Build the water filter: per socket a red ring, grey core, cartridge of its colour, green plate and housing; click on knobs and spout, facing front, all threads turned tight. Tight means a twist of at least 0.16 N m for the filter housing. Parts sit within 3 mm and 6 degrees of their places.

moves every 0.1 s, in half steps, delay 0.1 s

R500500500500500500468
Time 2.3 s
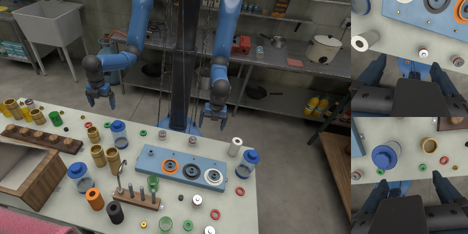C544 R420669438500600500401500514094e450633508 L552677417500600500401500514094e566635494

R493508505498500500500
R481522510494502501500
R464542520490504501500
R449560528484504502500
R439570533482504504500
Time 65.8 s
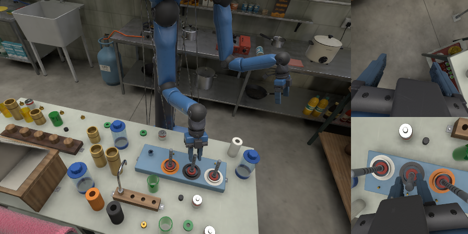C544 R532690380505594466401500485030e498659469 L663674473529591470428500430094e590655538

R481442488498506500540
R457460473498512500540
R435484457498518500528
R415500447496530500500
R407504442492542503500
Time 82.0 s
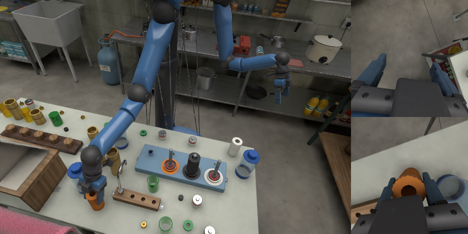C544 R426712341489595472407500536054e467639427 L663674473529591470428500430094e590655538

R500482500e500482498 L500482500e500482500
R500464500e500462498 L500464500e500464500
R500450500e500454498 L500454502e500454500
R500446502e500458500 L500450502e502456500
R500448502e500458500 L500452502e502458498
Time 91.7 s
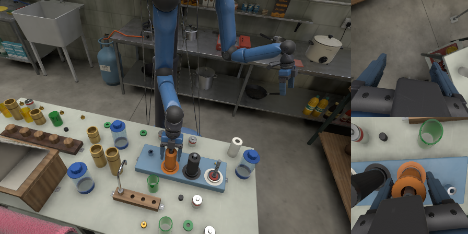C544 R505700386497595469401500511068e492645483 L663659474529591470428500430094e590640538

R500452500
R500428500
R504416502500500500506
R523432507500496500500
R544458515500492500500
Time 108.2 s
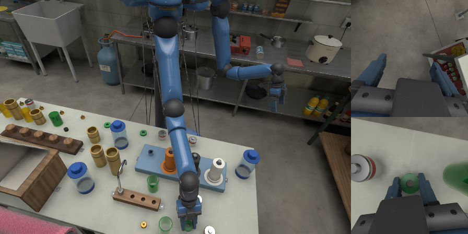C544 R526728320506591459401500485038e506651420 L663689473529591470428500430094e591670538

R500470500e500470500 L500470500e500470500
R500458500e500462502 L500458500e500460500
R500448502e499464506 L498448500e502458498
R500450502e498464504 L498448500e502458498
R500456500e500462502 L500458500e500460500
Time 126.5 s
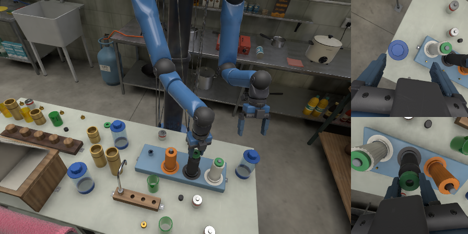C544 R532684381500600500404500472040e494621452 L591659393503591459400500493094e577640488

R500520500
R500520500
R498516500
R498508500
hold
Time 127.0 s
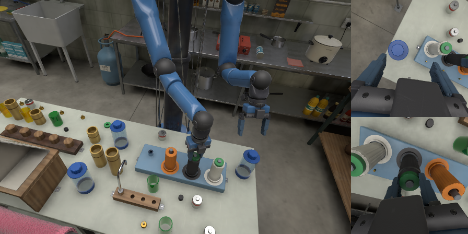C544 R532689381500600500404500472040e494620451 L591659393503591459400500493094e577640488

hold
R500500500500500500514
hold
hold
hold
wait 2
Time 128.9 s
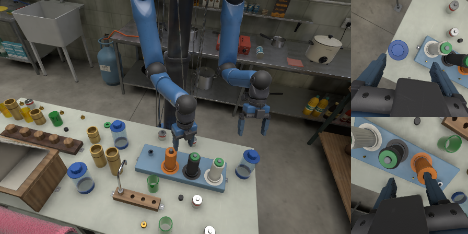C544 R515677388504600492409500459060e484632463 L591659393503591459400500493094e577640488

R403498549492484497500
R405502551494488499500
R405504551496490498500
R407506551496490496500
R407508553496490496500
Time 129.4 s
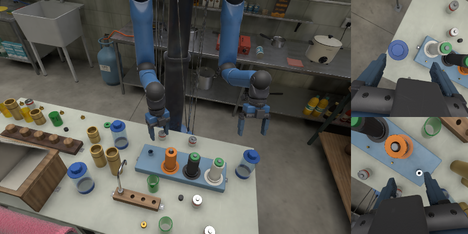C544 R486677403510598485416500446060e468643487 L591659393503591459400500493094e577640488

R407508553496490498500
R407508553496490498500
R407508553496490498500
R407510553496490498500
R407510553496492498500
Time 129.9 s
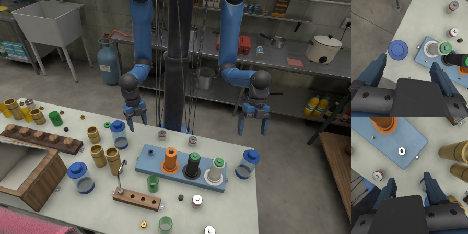C544 R463679416513598482421500439060e464645501 L591659393503591458400500493094e577640488

R407508553496492498500
R407508553496490498500
R407510553496490498500
R408516555496490498500
R414526556496490498500
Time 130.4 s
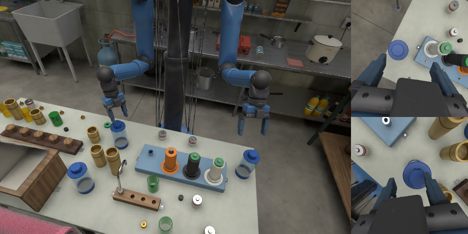C544 R438681431518596479427499432060e466645510 L591659393503591458400500493094e577640488

R420538558496490498500
R428554559
R438566559502498500500
R450576558
R458584555
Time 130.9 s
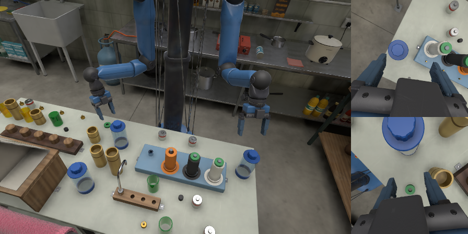C544 R418695447521595478431499428060e468645509 L591659393503591459400500493094e577640488

R466586552502500500500
R472580550
R478562539
R487542526
R493522513
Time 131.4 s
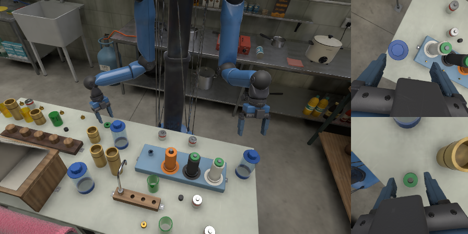C544 R410715459522595478431500428060e468645508 L591659393503591459400500493094e577640488

hold
hold
hold
R500500500500498500500
R500502500
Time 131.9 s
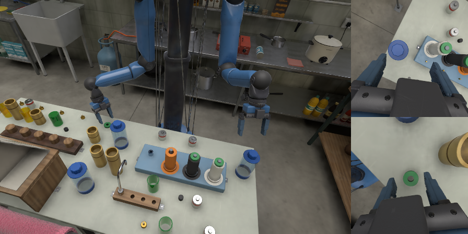C544 R410717460521595479431499428060e467645508 L591659393503591459400500493094e577640488

R500516500
R500532500
R498540500
R500542500
R500536500
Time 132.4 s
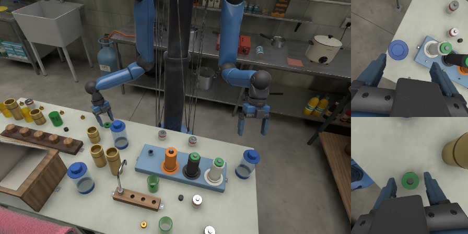C544 R410725460522595479431500427060e465645507 L591659393503591459400500493094e577640488

R500526500
hold
R500502502
hold
R500500500
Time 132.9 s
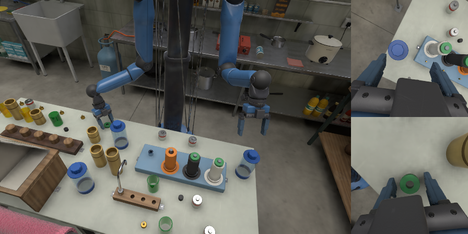C544 R410729460522595479431499427060e464645506 L591659393503591459400500493094e577640488

R500500500500500500460
R500500500500500500460
R500500500500500500460
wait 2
R500498500500500500460
R500498500500500500490
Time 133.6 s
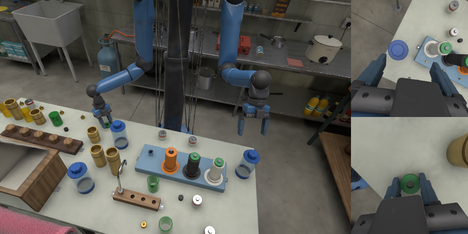C544 R410729460522595479431499427040e464645506 L591659393503591459400500493094e577640488

R500500500500500500490
R500500500500500500490
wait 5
R502478500
R504454496500502500500
R510434479500506500500
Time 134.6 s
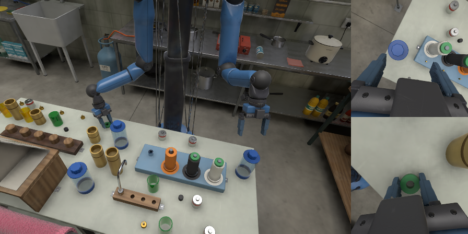C544 R410725460521595479431499427040e466645507 L590659393503591459400500493094e577640488

R519420459500510498500
R526412449500512498500
R528410444500512498500
R528410442500512498500
R528412442500514498500
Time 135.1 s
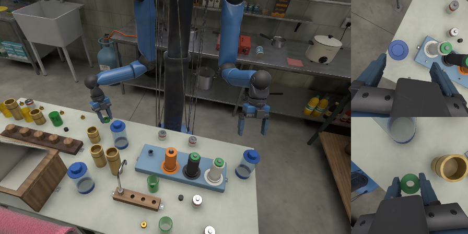C544 R415705449519595477425500434040e468645509 L591659393503591459400500493094e577640488

R531414440500514498500
R539418439500514500500
R549426438500514500500
R561438437498514498500
R573452437498516498500
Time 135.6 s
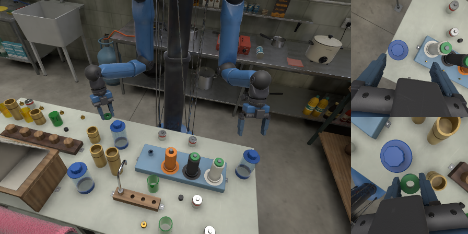C544 R425682433516596476417500444040e465645508 L590659393503591459400500493094e577640488

R582466440498516498500
R588480444498514498500
R594492445498512498500
R596498447498514498500
R595498447498514498500
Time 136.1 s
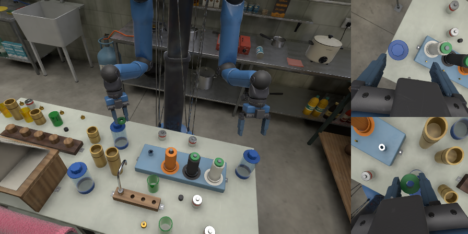C544 R451674416512595472409499458040e464645504 L591659393503591459400500493094e577640488

R595498447498512498500
R597498449498512498500
R595498447498514498500
R595500447498514498500
R595500447500514500500
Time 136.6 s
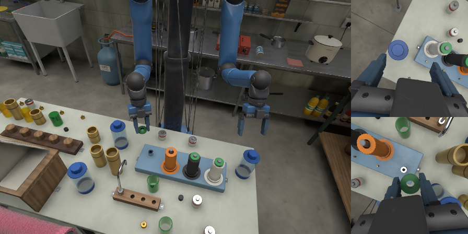C544 R477674401509595469405500470040e466644493 L591659393503591459400500493094e577640488

R595500449502514500500
R591500451502512500500
R583502454502512500500
R564502464502510500500
R544500477
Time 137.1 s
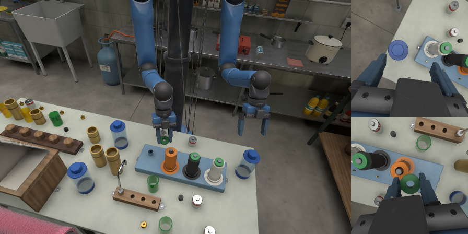C544 R500674389505595470402499482040e473641480 L591659393503591459400500493094e577640488

R523498489500502498500
hold
hold
R498500500
R498504500
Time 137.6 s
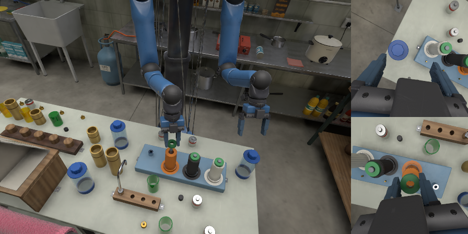C544 R506674386505595470401500484040e476639476 L591659393503591459400500493094e577640488

R500520500
R498536502
R498538502
R498532500
R500526500
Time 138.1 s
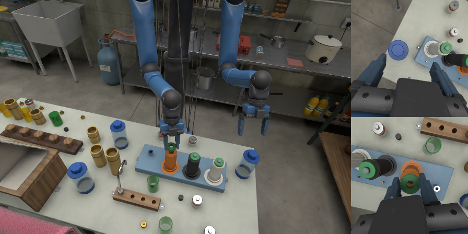C544 R505681386505595470401500484040e475640477 L591659393503591459400500493094e577640488

R500522502
R500522500
R500522500
R500514500
hold
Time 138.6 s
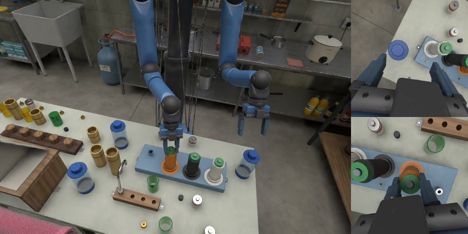C544 R505687386505595470401500484040e475640478 L591659393503591459400500493094e577640488

hold
R500500502502500500514
hold
hold
hold
hold
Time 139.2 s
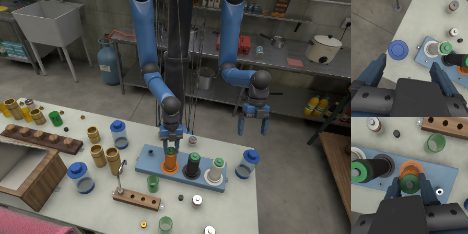C544 R505688386505595471401500484040e475640478 L591659393503591459400500493094e577640488

hold
hold
hold
R500480498 L508512497500500500468
R498462498498500500500 L515526492500502500500
R485458494492502499500 L523544487500504500500
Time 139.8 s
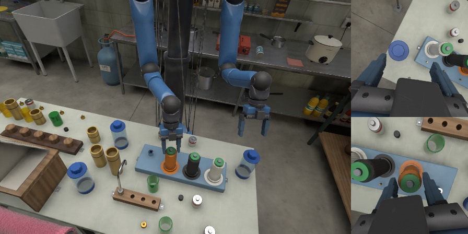C544 R505685386505595471401500484054e475640478 L592661392503591459400500493094e577640488

R469466490484504498500 L530554482
R445478480471506497500 L532558482498502500500
R427494476461508496500 L530554482498504500500
R420510473455508495500 L523542487
R425520474455508495500 L515528492500502498500
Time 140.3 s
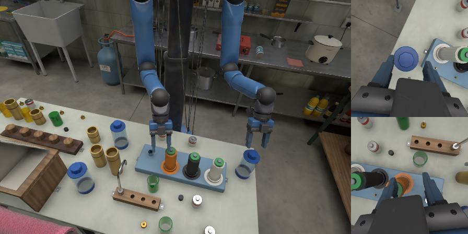C544 R492679381506585448401500489054e470643486 L600676387501591458400500497062e579639488

R442522483464508498500 L508514497
R463520490474506499500
R483512494
R496504498
hold
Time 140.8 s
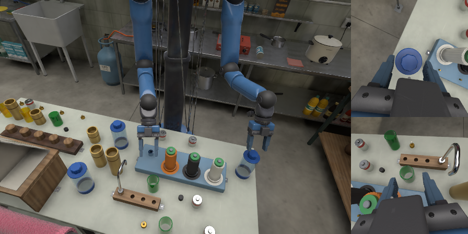C544 R481684377504570429400500494054e466645498 L601679387502591458400501497062e580639487

hold
L498516500
L496532500
L496540500
L498538498498500502500
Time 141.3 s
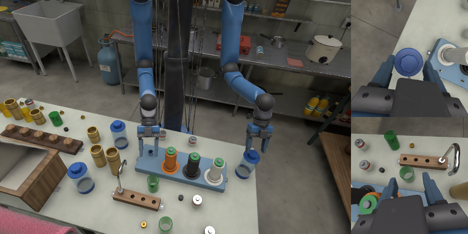C544 R481684377504570429400500494054e466645498 L601683387502591458400501497062e580639488

L500534498
L500526500500500500500
L500512502
hold
hold
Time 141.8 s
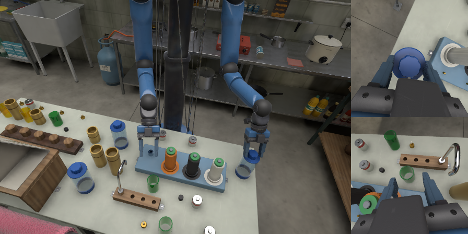C544 R481684377504570429400500494054e466645498 L600690386501591458400500497062e579640488

hold
L500500500500500500460
L500500500500500500460
L500500500500500500460
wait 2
L500498500500500500460
L500498500500500500490
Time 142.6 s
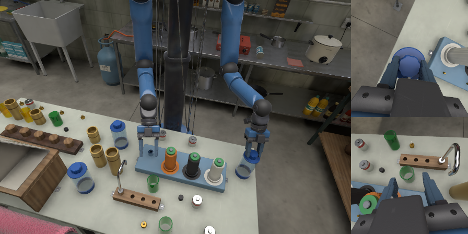C544 R481684377504570429400500494054e466645498 L600690386501591458400500497043e579640488

L500498500500500500490
L500498500500500500490
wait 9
L498478500
L494458501
L482438498500498500500
L468422498500496500500
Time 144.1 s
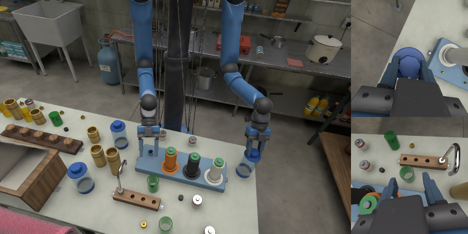C544 R481684377504570429400500494054e466645498 L600684386501591458400500497043e579639488

L455414495500496500500
L451414496500496500500
L449414494500494500500
L447414492498494500500
L445416490498494500500
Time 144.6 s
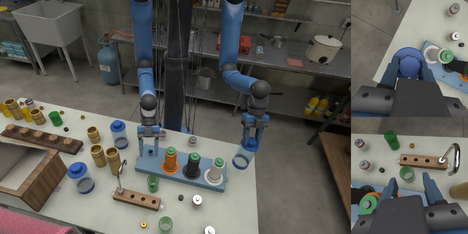C544 R481684377504570429400500494054e466645498 L589663385503591458400500493043e576638484

L444418486500494500500
L439424479500496500500
L435436473500496502500
L430458468500494502500
L428478466500496500500
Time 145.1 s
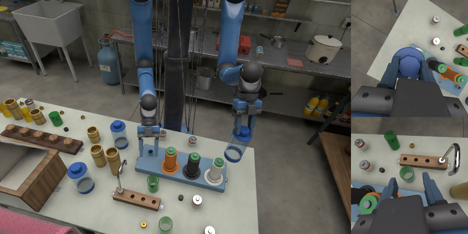C544 R481684377504570429400500494054e466645498 L572643380505591458401500487043e571632472

L441494475500496500500
L460500484
L479500492
R500498502498500500500
hold
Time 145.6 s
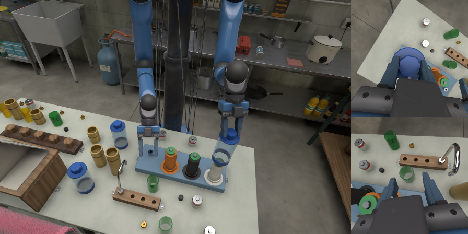C544 R481684377504570429400500494054e466645498 L559640374507591458401500484043e564628466

hold
L500516502
L500534500500500498500
L500546500
L500552502
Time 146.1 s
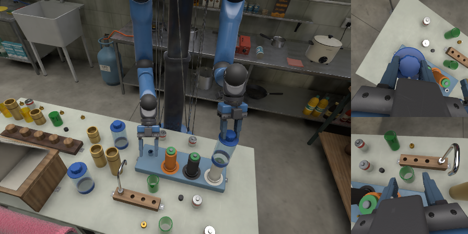C544 R481684377504570429400500494054e466645498 L559644374507591458401500484043e564629468

L500566502
L500576502
L496584500500500498500
L492584501
L490568501500500496500
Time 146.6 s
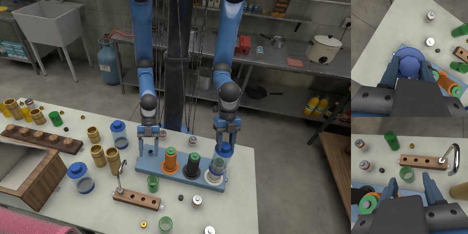C544 R481684377504570429400500494054e465645498 L559664374508591458401501484043e565633474

L492546499501500494500
L494526499
L498512500
L500506502
L502504502
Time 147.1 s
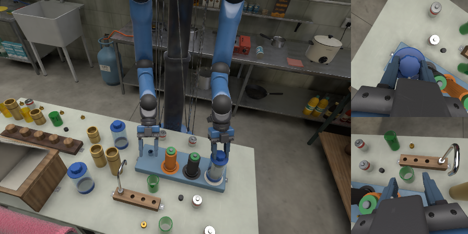C544 R481684377504570429400500494054e465645498 L557676374510591459401504484043e564634476

L504502498
L506502497
L506500501
L507500505
L507500507498500500500
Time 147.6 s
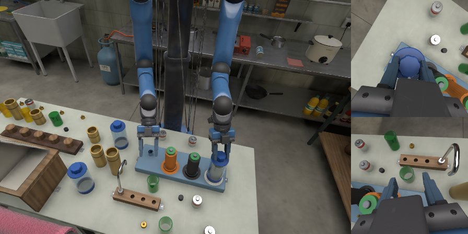C544 R481684377504570429400500494054e466645498 L558677374510591459401503484043e565634476

L507500507
L506500503500500500500
L508500499500500502500
L506502499
L500502500500500500500
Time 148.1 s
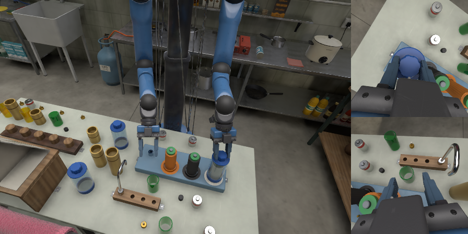C544 R481684377504570429400500494054e465645498 L559677374507590458401500484043e566635477

L498502500
hold
L500500500
hold
hold
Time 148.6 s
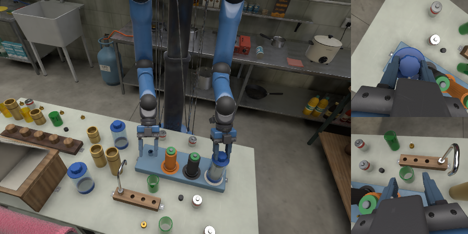C544 R481684377504570429400500494054e465645498 L559678374506590458401500485043e566635477

hold
L500500500500528498500
L500500500500556498500
L500500500500564498500
L500500500500564498500
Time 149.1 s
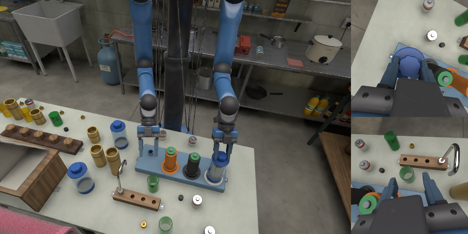C544 R481684377504570429400500494054e466645498 L559678374498590458400500505043e568635478

L500500500500566498500
L500500502500566498500
L500500502500566498500
L500500502500564498500
L500500502500564498500
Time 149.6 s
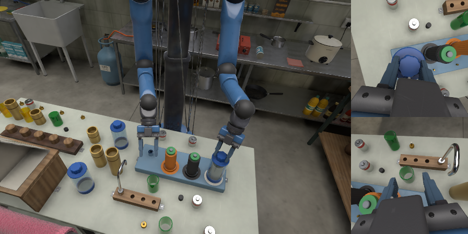C544 R481684377504570429400500494054e465645498 L558678374471591469426500567043e573632471

L500500502500566498500
L500500502498566498500
L500500502498566498500
L500500502498566498500
L502500502498560498511
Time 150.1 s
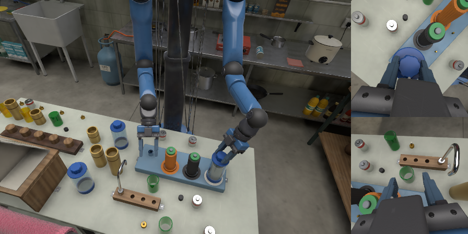C544 R481684377504570429400500494054e465645498 L558678375459591489473500596043e576625461

L502500502498536500500
L502500502498512500500
hold
R502498500
hold
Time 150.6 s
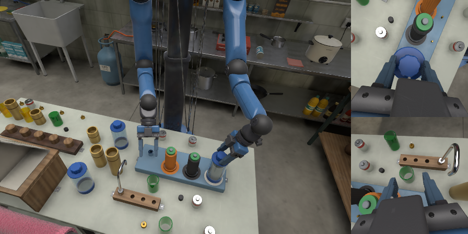C544 R481684377504570429400500494054e465645498 L558678375457590501502500600054e577618454

hold
hold
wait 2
L498500498
hold
hold
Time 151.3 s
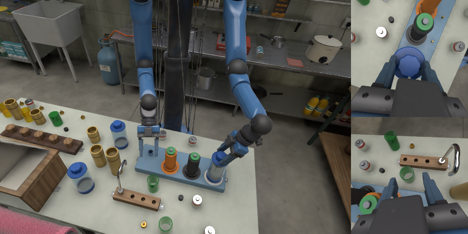C544 R481684377504570429400500494054e466645498 L558678375457590500501500600054e577618454

hold
L500502498501494488500
L502502498501488476500
L502500500501484470500
L500500500501484470500
L500500500503484471500
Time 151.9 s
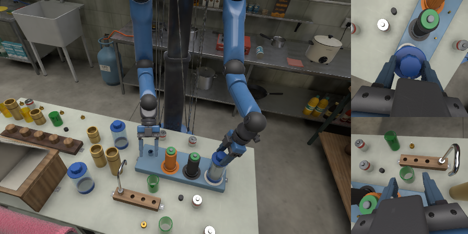C544 R481684377504570429400500494054e466645498 L558678375471596498494500600054e573620456

L502498502503484471500
L504498502505484471500
L502500502505478475500
L502498500504448485500
L500498500503418494500
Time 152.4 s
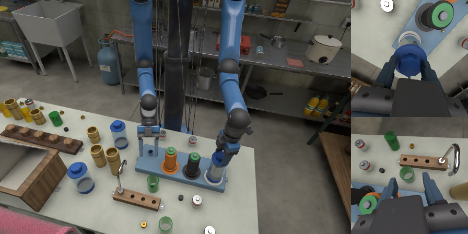C544 R481684377504570429400500494054e466645498 L559678375497600499477500597054e566619455

L500498500502404500500
L500500502500400500500
L502500502500398500500
L500500500500400500500
L500498500500400500500
